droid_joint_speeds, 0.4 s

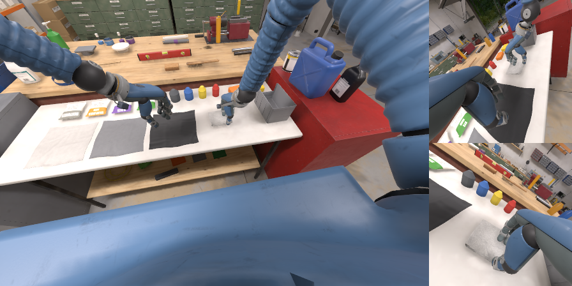R joints 118 -1 5 102 12 23 -11, 731 -218 827, 2 0 -100, 100 0 2, 54, tips 27 34 198, 37 115 200, 7 114 199, -22 116 194. L joints 132 22 21 114 22 3 -76, 638 149 970, 0 0 -100, -70 71 0, 43, tips 27 -41 198, 37 -109 200, 7 -109 200, -22 -110 194. Torso joints 319. Camera 93 -13 1473, 57 -11 -81, -19 -98 0

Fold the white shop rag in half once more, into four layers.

[-0.01, -0.01, 0.00, -0.03, 0.01, -0.03, 0.00, 0.86, 0.003, 0.057, -0.012, 0.000, -0.033, -0.007, 0.000, -0.014, -0.003, 0.000, -0.010, 0.000, 0.00, 0.00, 0.00, 0.00, 0.00, 0.00, 0.00, 0.72, 0.000, 0.000, 0.000, 0.000, 0.000, 0.000, 0.000, 0.000, 0.000, 0.000, 0.000, 0.000, 0.000]
